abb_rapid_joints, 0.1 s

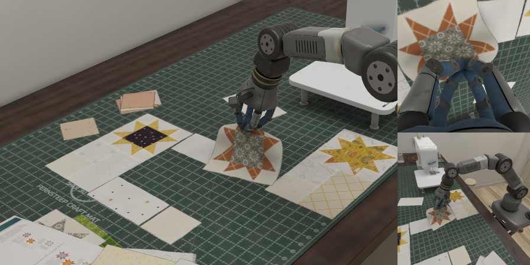R joints 9 39 65 5 57 36, 565 -71 91, 35 1 -94, 64 -73 23, 3, tips 0 -9 123, 8 0 125, 0 8 124, -8 0 123. Torso joints 182. Camera -225 898 807, 60 -62 -50, -74 -67 -5
MoveAbsJ [9.1,38.6,64.5,4.7,56.6,36.1], vmax, fine, tool0;
g_MoveTo 3.4;
Set_thumb [0.0,-8.8,122.5];
Set_index [8.0,0.0,125.4];
Set_middle [0.0,7.9,124.5];
Set_ring [-8.3,0.0,122.8];
Set_torso [182.3];

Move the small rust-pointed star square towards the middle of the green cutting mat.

MoveAbsJ [10.1,38.8,63.7,5.1,57.3,35.0], vmax, fine, tool0;
g_MoveTo 0.0;
Set_thumb [0.0,-4.3,120.2];
Set_index [-4.5,0.0,118.6];
Set_middle [0.0,-2.9,118.5];
Set_ring [-0.7,0.0,118.7];
